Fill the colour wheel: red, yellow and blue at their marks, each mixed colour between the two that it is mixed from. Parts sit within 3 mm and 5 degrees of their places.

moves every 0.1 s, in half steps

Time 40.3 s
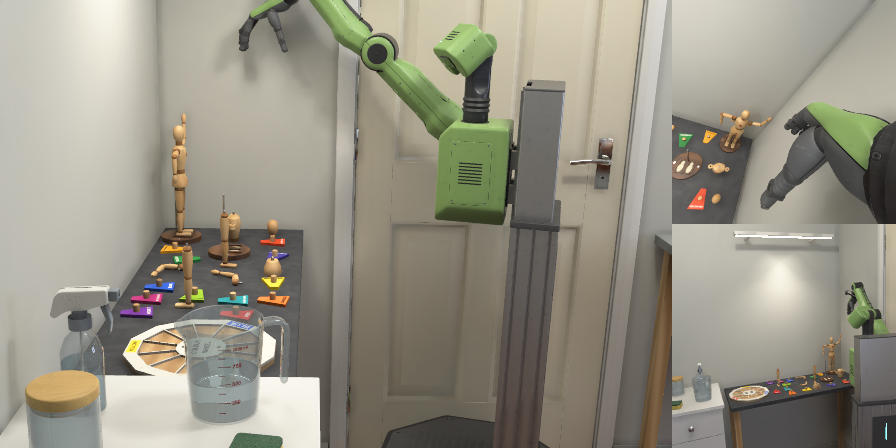C515 R450532816500600500403500526096t515488623i521606624m504606625r487607622e527532806

hold
Rm500498500
Ri498500500m500481499r500489501
Ri496500500m500456485r500458494
Ri495500500m502445462r502437467
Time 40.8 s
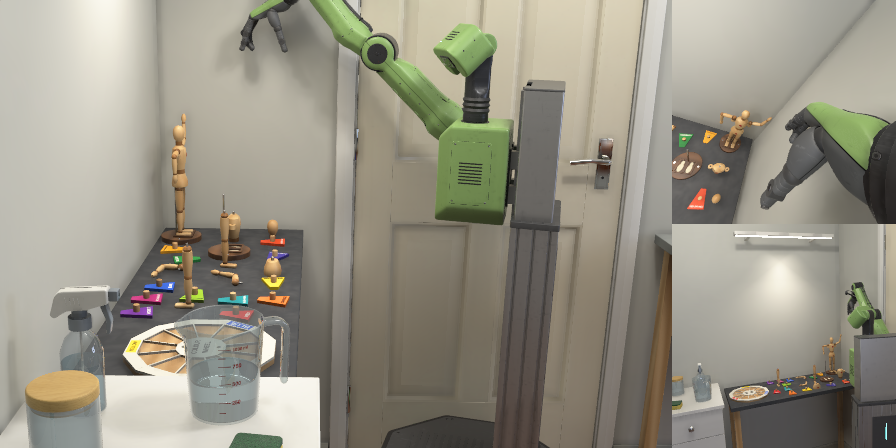C515 R449532816500600500403500526086t515488623i518605624m504572617r487576620e527532806

Rm502460456r503450448
Ri498500500r502479458
Rr501496480
Rm500499494r500499493
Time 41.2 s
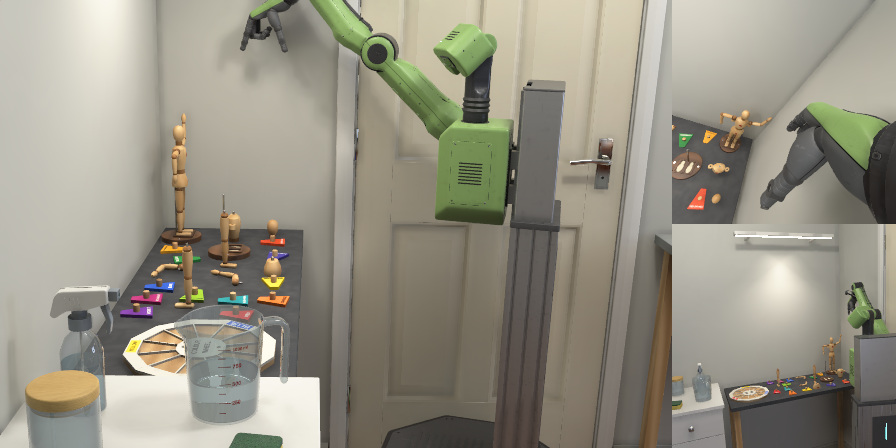C515 R450532816500600500403500526072t515488623i515605624m506543579r490540571e527532806

Rt500501500i500499500m500500495r500500495
R491508497t500509501i500491501r500501496
R477522495498500502500t500514501i500488501
R462540492496500503500t500515501i500485501
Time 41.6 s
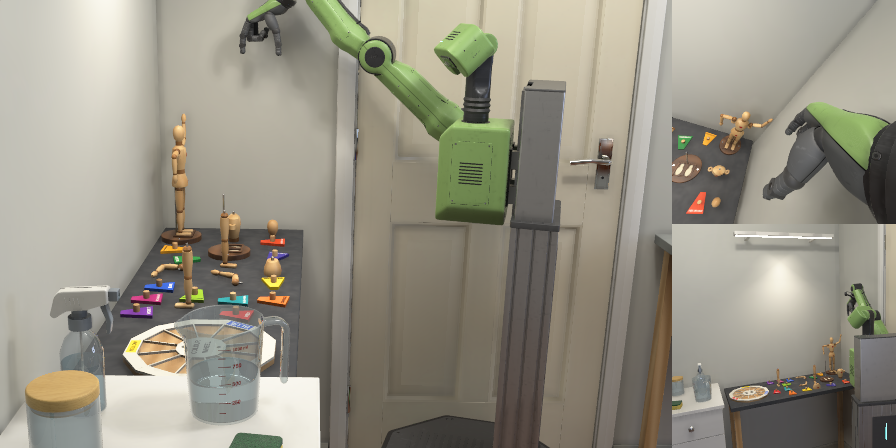C515 R446535815499600499403499526055t515499624i516594625m506543574r490540566e525535806

R450558490494502503500t500513500i500486500
R448568488494502503500t500513500i500487500
R453572485494500503500t500514500i500488500
R459574482493500505500t500512500i500489500
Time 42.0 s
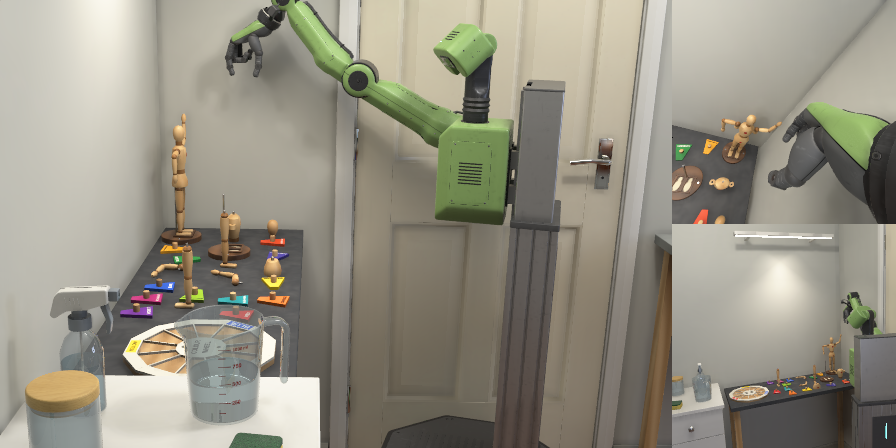C515 R436550812497600495404498527030t515515624i516578625m506543574r490540566e514550807

R463578482493502505500t500505500i500495500
R467580483492502503500t501518496i501481496m501500497r500500497
R473580482492500503500t500502500i500498500m501500500r500500499
R479580481490500504500t500507499i500491499
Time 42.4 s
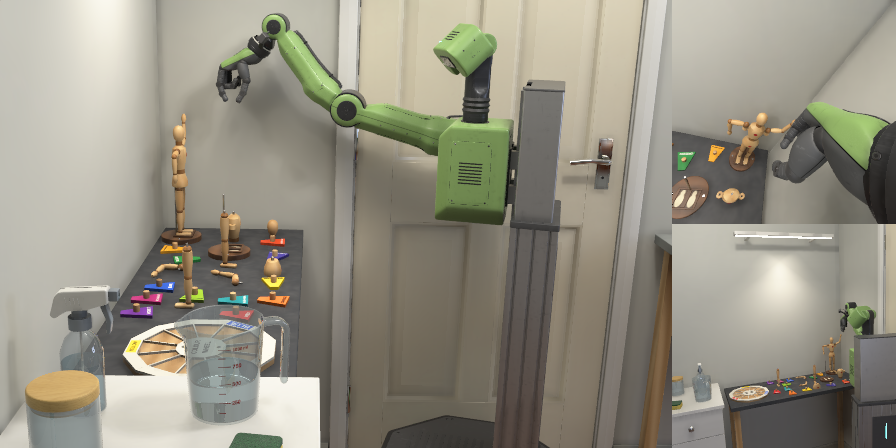C515 R429567808493599489404497528014t515526623i516567624m507543573r490540565e507570806

R485582480490502504500t499494502i499508502m500500502r500500502
R491580481490502504500
R496574484492502503500
R498562490494500501500t500498500i500502500
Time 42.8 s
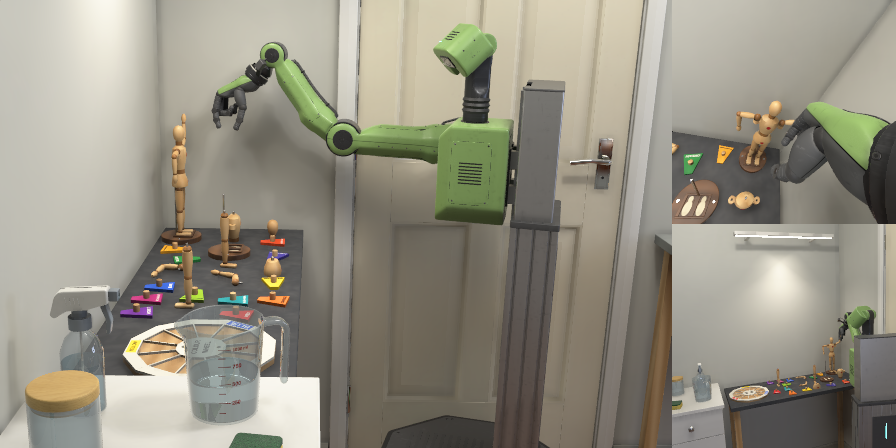C515 R427584804491598482404496529021t515522625i515572626m507543574r490540566e505589804

R501546494496500501500
R501526496
R500510498
hold
